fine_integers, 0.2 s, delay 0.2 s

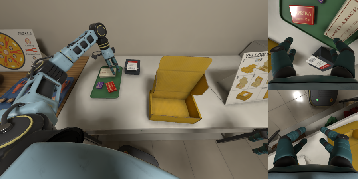R 299 -359 155, 0 24 -97, 0 97 24, 36, tips 19 -26 131, 19 26 131, -19 26 131, -19 -26 131. L 538 330 116, -3 -24 -97, 67 72 -20, 104, tips 18 60 131, 19 -60 131, -19 -60 131, -19 60 131. Base. Head 20 52. Camera 123 26 503, 58 22 -78, 35 -94 0
29859,-35947,15548,11,-31176,-3814,3645,1885,-2627,13100,1857,2638,13081,-1857,2629,13133,-1857,-2571,13086,53798,32998,11563,11050,28613,-3621,10407,1814,6029,13118,1857,-5999,13106,-1857,-5967,13121,-1857,6004,13127,0,0,0,3562,8999

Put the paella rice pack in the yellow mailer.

29855,-35946,15547,14,-31173,-3837,3674,1889,-2631,13097,1857,2646,13075,-1857,2639,13133,-1857,-2556,13087,56521,40238,10718,15621,27068,-980,10447,1817,6043,13114,1857,-6028,13098,-1857,-6000,13112,-1857,6037,13117,-2,-14,-1,3557,8999
